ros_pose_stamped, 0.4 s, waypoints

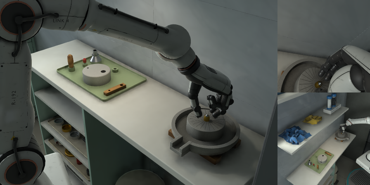R 642 27 120, 1 0 -100, 97 -24 1, 30, tips 21 41 176, 33 92 178, 9 92 178, -14 57 94, -30 56 84. Camera 92 -652 728, 35 77 -53, 91 -42 0
pose: {position: {x: 0.6424, y: 0.0272, z: 0.1201}, orientation: {x: 0.788, y: 0.615, z: 0.002, w: 0.004}}
gripper: {position: 0.0298}
thumb: {thumb_x: 0.0213, thumb_y: 0.0410, thumb_z: 0.1761}
index: {index_x: 0.0334, index_y: 0.0923, index_z: 0.1777}
middle: {middle_x: 0.0089, middle_y: 0.0920, middle_z: 0.1776}
ring: {ring_x: -0.0138, ring_y: 0.0569, ring_z: 0.0937}
little: {little_x: -0.0302, little_y: 0.0558, little_z: 0.0841}

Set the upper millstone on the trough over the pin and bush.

pose: {position: {x: 0.6229, y: 0.0789, z: 0.1466}, orientation: {x: 0.778, y: 0.628, z: -0.002, w: 0.003}}
gripper: {position: 0.0805}
thumb: {thumb_x: 0.0213, thumb_y: 0.0128, thumb_z: 0.1763}
index: {index_x: 0.0334, index_y: 0.1195, index_z: 0.1777}
middle: {middle_x: 0.0089, middle_y: 0.1195, middle_z: 0.1777}
ring: {ring_x: -0.0138, ring_y: 0.0568, ring_z: 0.0937}
little: {little_x: -0.0298, little_y: 0.0558, little_z: 0.0837}
